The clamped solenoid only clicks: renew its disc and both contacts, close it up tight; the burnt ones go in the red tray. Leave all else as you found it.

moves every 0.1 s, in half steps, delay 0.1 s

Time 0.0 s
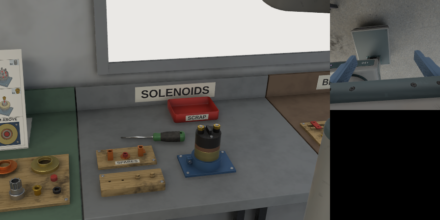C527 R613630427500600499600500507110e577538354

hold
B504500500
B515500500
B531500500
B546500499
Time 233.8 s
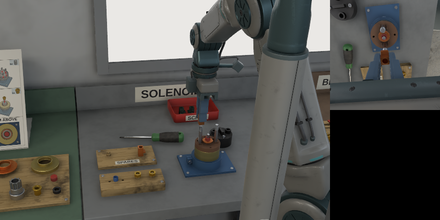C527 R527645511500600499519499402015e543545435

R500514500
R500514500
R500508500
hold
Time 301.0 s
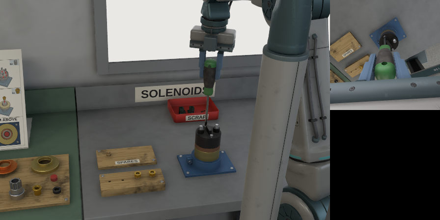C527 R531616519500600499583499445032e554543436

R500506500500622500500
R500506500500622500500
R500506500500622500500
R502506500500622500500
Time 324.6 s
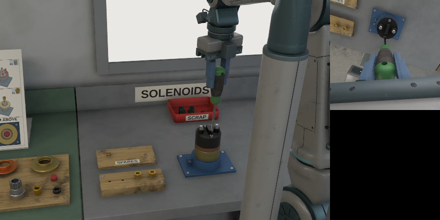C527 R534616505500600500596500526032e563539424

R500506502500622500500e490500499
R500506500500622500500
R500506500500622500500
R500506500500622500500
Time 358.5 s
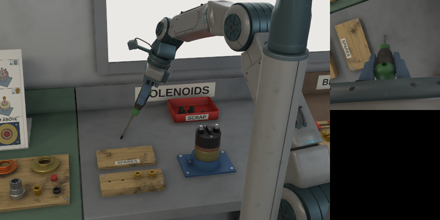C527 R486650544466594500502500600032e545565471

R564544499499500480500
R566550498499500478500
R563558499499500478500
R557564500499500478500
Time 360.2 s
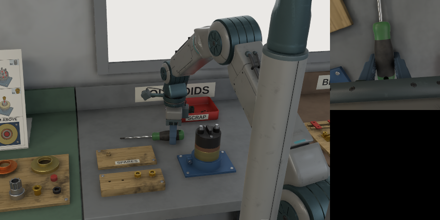C527 R509682543500600499502501600048e538575476

hold
hold
hold
hold
R500490500
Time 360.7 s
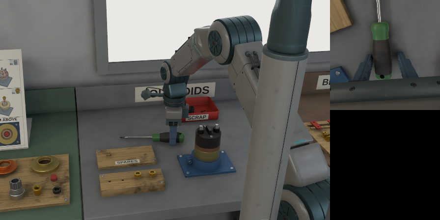C527 R509682543500600499502501600048e538575476

R500476500
R500454500500498500500
R499440494500496500496
R490440475500490500500e503462465
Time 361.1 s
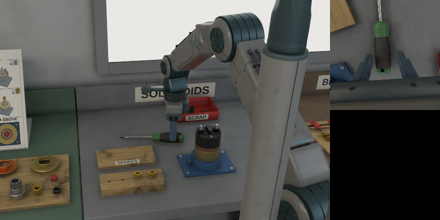C527 R508674543500600499501501600048e539571474

R481450450500484500491e500458456
R469464426500478500500e496454448
R463474411500476500485
R459484401500474500500
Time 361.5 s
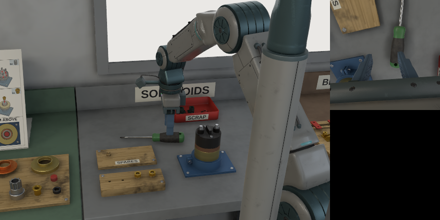C527 R503666530500600500488500599033e539562464

R457492397500472500495
R457498397498472500500
R457500397498474500500
R457504397500474500500
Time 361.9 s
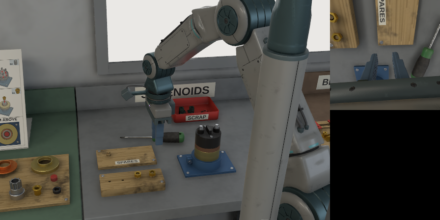C527 R495665510500600500469500595028e538555454

R457508399500474500500
R462510407500474500500
R466512420498478500500
R477510443498484500500
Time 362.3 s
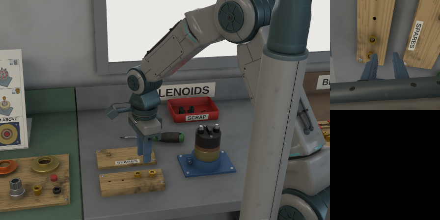C527 R487667491500600500453500588028e537552446

R485508464
R493504483500496500500
R497500492
hold
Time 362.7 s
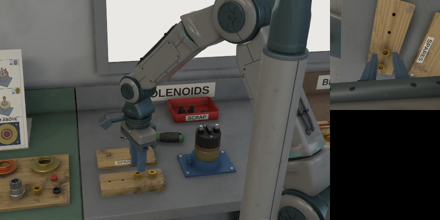C527 R485668486500600500449500586028e536551445

R500500500
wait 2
R500512500
R500526502
R498536502
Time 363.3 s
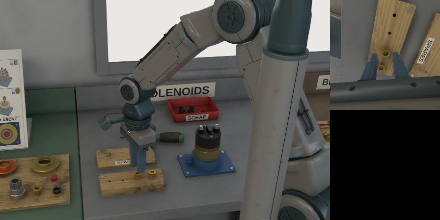C527 R485670486500600499449501586028e535552446

R498532502
R500520500
hold
hold
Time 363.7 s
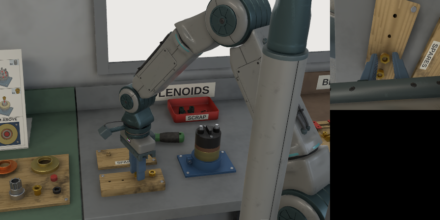C527 R484675486500600499449501586028e533554448

R500498500500498500473
hold
R500500500500500500500
hold
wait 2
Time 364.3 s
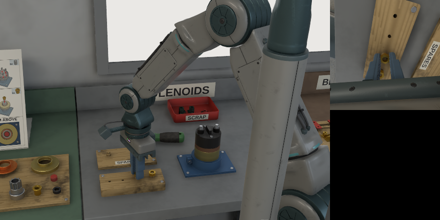C527 R484675486500600499449501586016e533554448

R500488500
R502472500500498500500
R505446503500486500500
R513428506500474500500
R527412516500462500500e546470469
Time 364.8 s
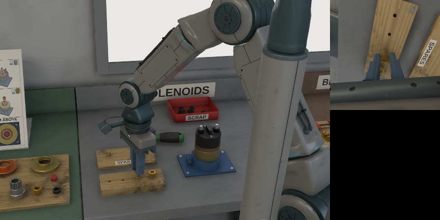C527 R485668487500600500444500583016e538551445

R544410524500456500500
R560418534500452500500
R573430540500450500500
R584444546500450500500
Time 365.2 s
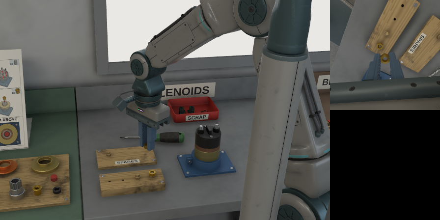C527 R494651492500600500422500562016e549545439

R588456550500452500500
R593472553500452500500
R593482553500452498500
R588494550500454498500
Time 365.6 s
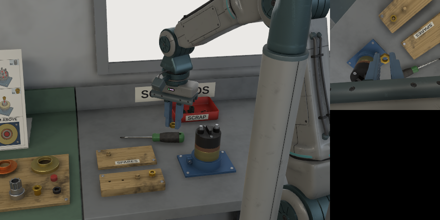C527 R512643502500600499405500532016e557543438

R577500543500460500500
R555506530500472500500
R533506519502482500500
R514504510
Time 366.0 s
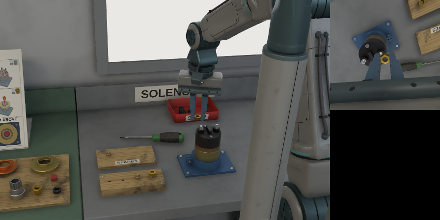C527 R525643509500600499400500509016e560544440

R507502505500496500500
hold
hold
hold
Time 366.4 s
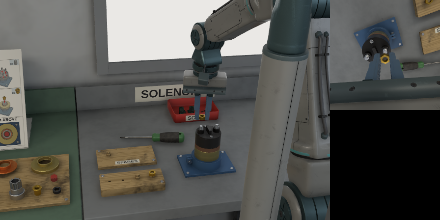C527 R527643510500600499400500506016e561544441

hold
R500508500
R500518500
R500524500
R500524500
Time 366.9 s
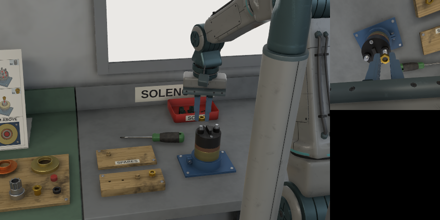C527 R527646510500600499400500506016e560544442

R500518500
R500514500
R500512500
R500512500
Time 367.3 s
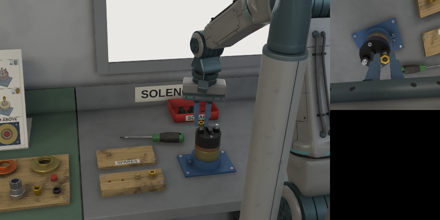C527 R527649510500600499400500506016e560545443

R500508500
hold
hold
R500504502500526500500
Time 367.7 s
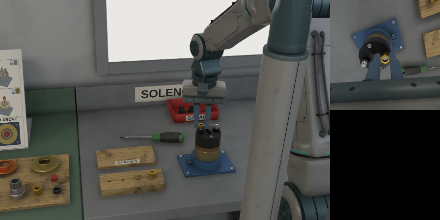C527 R527650510500600499400500506016e560545444

R500504502500554500500
R500504500500586500500
R500504500500608500500
R500504500500620498500
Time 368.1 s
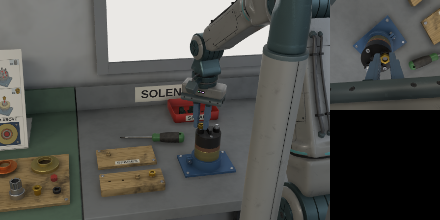C527 R527650510500600499416500555016e558545443

R500504500500622498500
R500504500500620500500e479500493
R500504500500620500500
R500504500500622500500
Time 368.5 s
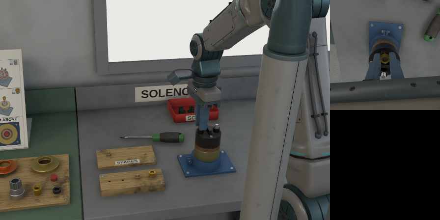C527 R527650510500600500483500599016e555545442

R500504500498622500500
R500504500498622500500
R500504500500622498500
R500504500500622498500
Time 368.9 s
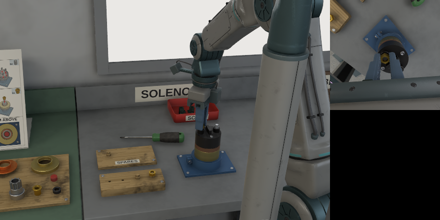C527 R527650511500600500569500572016e552545441

R500504500498622500500
R500504500500622500500
R500504500500622500500
R500504500500622500500
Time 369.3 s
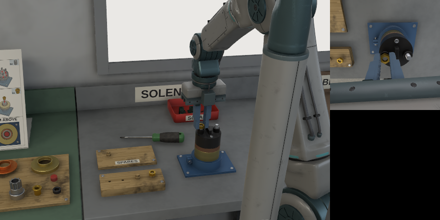C527 R527650511500600500600500497016e549545440

R500504500500622500500e475504494
R500504500500622500500
R500504500500622500500
R500504500500622500500
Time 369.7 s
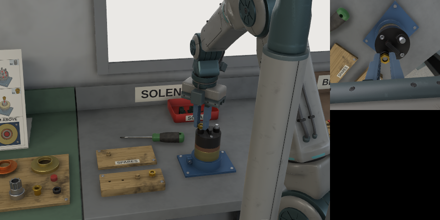C527 R527650511500600499573499431016e545546438

R498504500500622500500
R498504500500622500500
R498504500500622500500
R498504500500622500500
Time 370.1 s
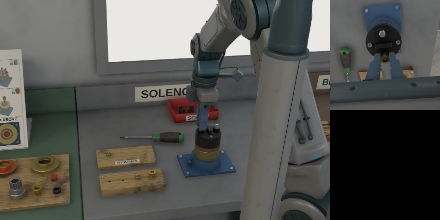C527 R527650510500600499498499400016e541547437

R498504500500618500500e466510491
R498504500500600500500
R498504500500578500500
R498504500500546500500
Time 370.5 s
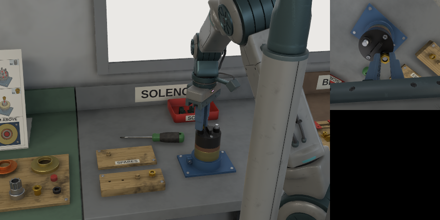C527 R527651510500600499435500424016e535548435

hold
hold
hold
R498502500500500500511
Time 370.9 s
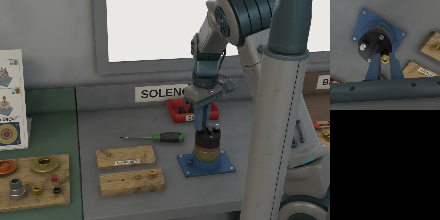C527 R527651510500600499429500429018e535548435

hold
R500502502
hold
R500500500500480500500
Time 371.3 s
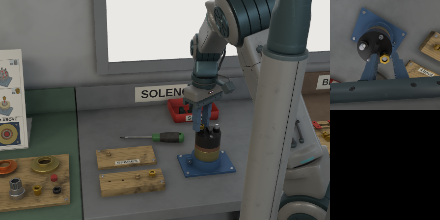C527 R527651511500600499430500429027e535549435

R500500500500446500500
R500498500500412500500
R502498500500392500500
R500498500500382500500
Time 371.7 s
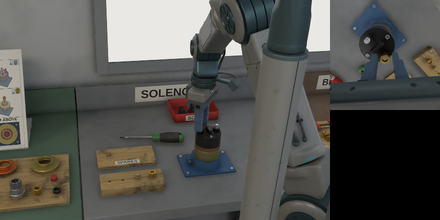C527 R527651510501600500484500401027e539547436

R500500500498380500500
R500500500498380500500
R500500500500380500500
R500498498500380502500
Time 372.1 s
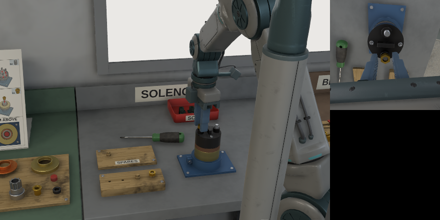C527 R527651511501600499553499415027e544546438

R500498500500380502500
R500500500500380500500
R502500500500380500500
R500500500500380500500
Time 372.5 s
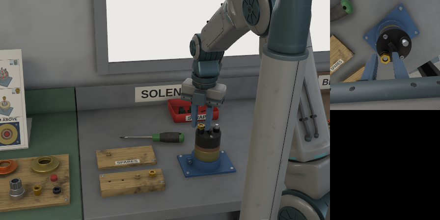C527 R527651510500600499600500493027e548545439

R502500500500380500500e511500504
R500500500500380500500
R500498500500380500500
R500498500500380500500
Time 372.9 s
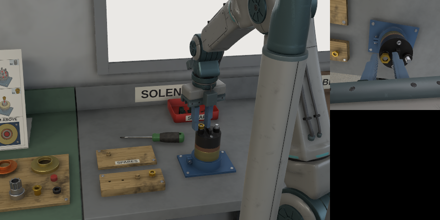C527 R527650510500600500573500569027e551545440

R500500500500380500500
R500500500500380500500
R500500500500380500500
R500500500500380500500
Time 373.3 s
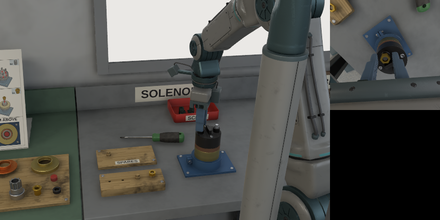C527 R527650511500600500509500600027e554545441

R500500498500380500500
R500500500500380500500
R502500500500380500500
R502500500500384500500
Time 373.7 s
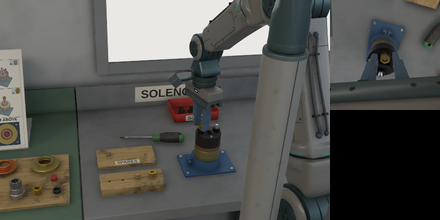C527 R527650510500600500425501566027e557545443

R500500500500394500500e507500503
R500498500500420500500
R498498500500458500500
R500500500
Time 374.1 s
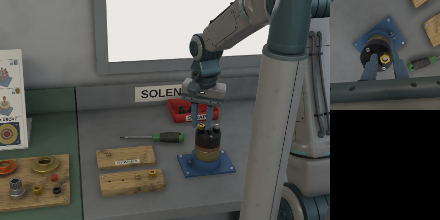C527 R527650510501600500404501526027e559545443

hold
R500500500500502500473
hold
hold
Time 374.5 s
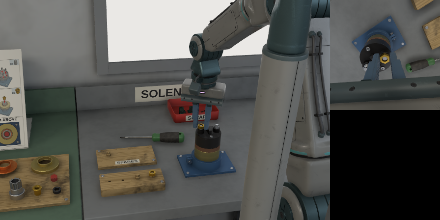C527 R527650510501600500404501527016e559545443

R500500500
R500500500500520502500
R500500500500556500500
R500500500500588500500
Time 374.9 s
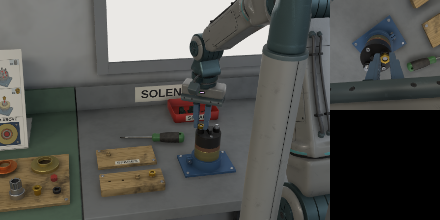C527 R527650510500600500409500542016e558545443

R500500500500608500500
R500500500500616500500
R500500500500620500500
R500500500500620500500
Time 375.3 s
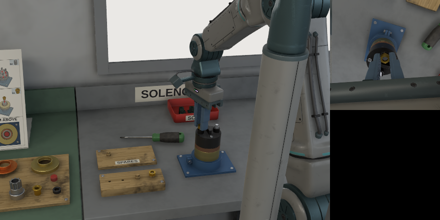C527 R527650510500600500464500593016e556545442

R500500500500620500500
R500500500500620500500
R500500500500620500500
R500500500500620500500
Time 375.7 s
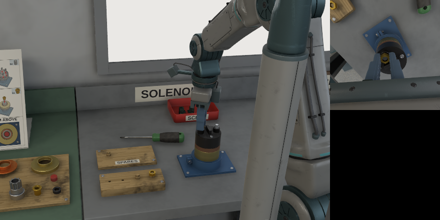C527 R527651511500600500545500589016e553545441

R500500498500620500500e478500491
R500500498500620500500
R500500498500620500500
R500500498500620500500
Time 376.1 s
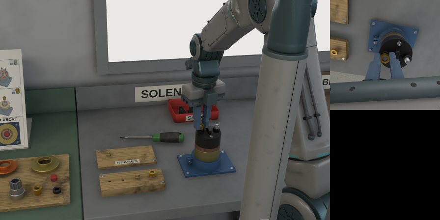C527 R527651511500600500596500527016e549545440

R500500498500620500500
R500500498500620500500
R500500498500620500500
R500500498500620500500
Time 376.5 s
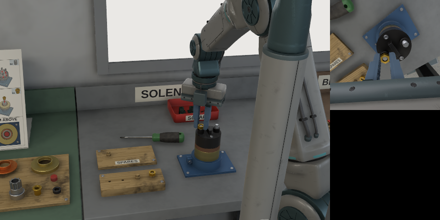C527 R527651511500600500585499448016e546546438

R500500498500620500500
R500500498500620500500
R498500498500620500500e472506490
R498500498500620500500
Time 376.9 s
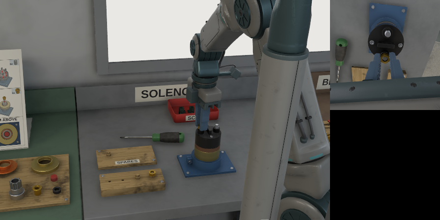C527 R527651510501600499509499400016e542546437

R498500498500620500500
R498500500500616500500
R498500500500608500500
R498500500500580500500
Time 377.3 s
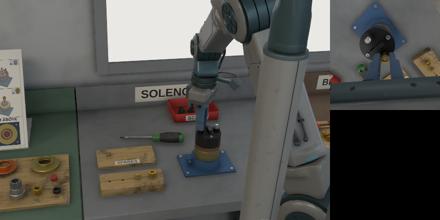C527 R527651510500600499437500423016e537548436

R498500500500542500500
hold
hold
hold
